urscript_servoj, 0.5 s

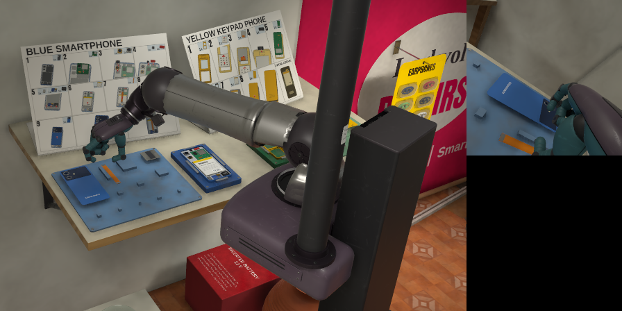R joints -9 91 -57 53 114 87 -122, 686 8 45, 6 20 -98, 33 92 21, 28, tips 16 17 107, 16 76 107, 6 44 74, -10 40 66, -22 39 60. Torso joints 856. Base. Camera -525 971 1042, 53 -66 -53, -75 -66 7
servoj([-0.1550, 1.5834, -0.9868, 0.9249, 1.9950, 1.5126, -2.1262])
rq_move(181)
set_thumb([0.016, 0.017, 0.107])
set_index([0.016, 0.076, 0.107])
set_middle([0.006, 0.044, 0.074])
set_ring([-0.010, 0.040, 0.066])
set_little([-0.022, 0.039, 0.060])
set_torso([0.856])
set_base([0.000, 0.000, 0.0000])

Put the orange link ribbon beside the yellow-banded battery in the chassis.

servoj([-0.1092, 1.6419, -0.9681, 0.7926, 1.9841, 1.5095, -2.1418])
rq_move(180)
set_middle([0.006, 0.044, 0.075])
set_little([-0.021, 0.039, 0.060])
